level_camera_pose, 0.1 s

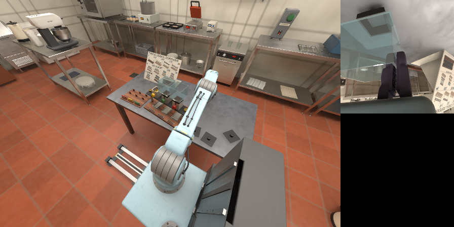R 286 650 843, -14 92 35, -93 0 -38, 2. Base. Camera 777, 0 76 65, 100 0 0
R571662461486592535407500462002 B500500500

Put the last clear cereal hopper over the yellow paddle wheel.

R570661461486592535407500463000
